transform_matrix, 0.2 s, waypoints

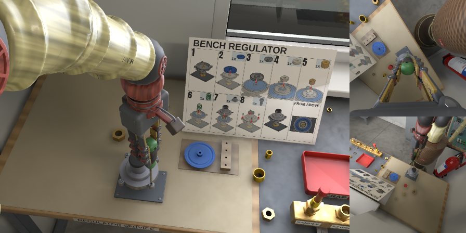R 400 -93 258, 0 0 -100, -82 58 0, 30. Camera -37 -179 950, 61 4 -79, 7 -100 1
matrix: -0.579 -0.815 0.003 0.400 -0.815 0.579 0.005 -0.093 -0.006 0.000 -1.000 0.258; gripper: 0.030

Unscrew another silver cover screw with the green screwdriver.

matrix: -0.068 -0.998 0.008 0.401 -0.998 0.068 -0.002 -0.093 0.002 -0.008 -1.000 0.256; gripper: 0.021
